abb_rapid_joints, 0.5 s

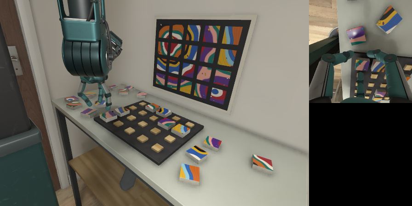R joints -44 -6 106 39 -111 78, 205 211 911, 1 1 -100, 92 -39 1, 62, tips 0 -28 152, 24 14 153, -55 32 153. Torso joints 842. Base. Camera -110 -359 1194, 70 59 -41, 66 -75 6
MoveAbsJ [-44.2,-6.5,106.1,39.3,-110.9,78.0], vmax, fine, tool0;
g_MoveTo 62.5;
Set_thumb [0.0,-27.5,152.0];
Set_index [24.1,13.9,152.6];
Set_middle [-54.8,31.6,152.7];
Set_torso [841.8];
Set_base [0.0,0.0,0.0];

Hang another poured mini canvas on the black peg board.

MoveAbsJ [-58.0,3.4,91.7,38.0,-109.8,73.4], vmax, fine, tool0;
Set_thumb [0.0,-27.8,151.4];
Set_index [24.0,14.1,151.9];
Set_middle [-54.5,31.8,152.8];
Set_base [-0.1,0.0,0.0];
